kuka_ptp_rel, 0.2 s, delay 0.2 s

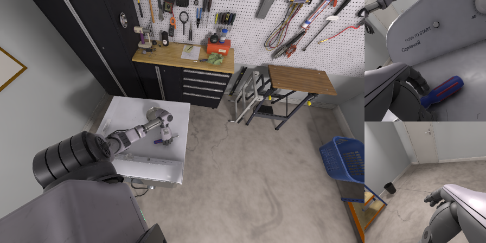R joints -25 15 120 -34 -87 156, 315 -470 1137, 68 -31 -66, -58 -77 -24, 96, tips 15 -12 123, 26 105 124, 5 106 125, -16 106 122, -40 102 103. L joints -4 28 80 61 -97 -114, 266 390 930, -8 3 -100, 32 95 0, 44, tips 15 -18 124, 23 -76 126, 5 -77 125, -13 -77 122, -34 -75 109. Torso joints 733. Base. Head 55 62. Camera 197 53 1827, 27 38 -88, 82 -57 0

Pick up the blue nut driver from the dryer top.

L: GRIP(30.7)
L: SET_thumb({thumb_x 0.0, thumb_y -2.0, thumb_z 0.0})
L: SET_index({index_x -0.4, index_y 3.8, index_z -1.0})
L: SET_middle({middle_x 0.0, middle_y 2.6, middle_z 0.0})
L: SET_ring({ring_x 0.3, ring_y 2.9, ring_z 0.0})
L: SET_little({little_x 0.6, little_y 2.9, little_z 0.0})
